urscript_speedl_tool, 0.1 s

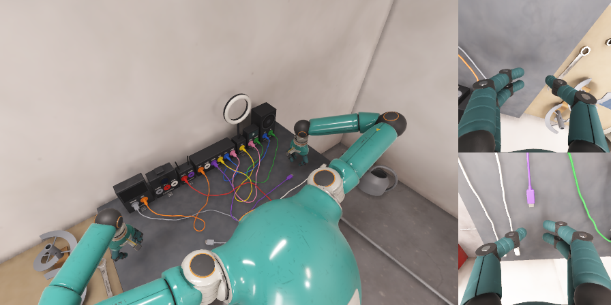R 281 891 784, 6 99 12, -61 -5 79, 25, tips 0 -22 145, 12 21 147, -12 21 146. L -411 852 356, -10 99 6, -52 0 -86, 34, tips 0 26 145, 12 -25 146, -12 -25 146. Base. Camera 994, -4 72 69, 100 6 0

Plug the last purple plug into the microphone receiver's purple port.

speedl(in_tool([0.000, 0.000, 0.000, 0.00, 0.00, 0.00]), a=5) # right
rq_move(203) # right
set_thumb([0.000, 0.000, 0.000]) # right
set_index([0.000, 0.000, 0.000]) # right
set_middle([0.000, 0.000, 0.000]) # right
speedl(in_tool([0.000, 0.000, 0.000, 0.00, 0.00, 0.00]), a=5) # left
rq_move(187) # left
set_thumb([0.000, 0.000, 0.000]) # left
set_index([0.000, 0.000, 0.000]) # left
set_middle([0.000, 0.000, 0.000]) # left
set_base([-0.021, 0.108, -0.01])
